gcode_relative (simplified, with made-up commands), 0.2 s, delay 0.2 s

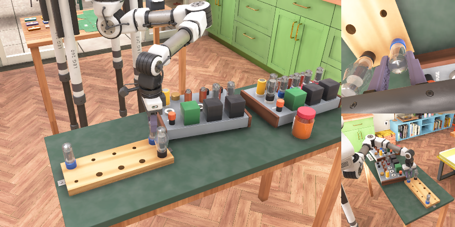R 688 -66 95, 0 0 -100, -96 27 0, 28. Base. Camera 1504 -473 729, -73 42 -54, 51 86 -1

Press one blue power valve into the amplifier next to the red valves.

G91 G1 X-1.7 Y6.7 Z41.0 A0.0 B0.0 C0.0 S0.0
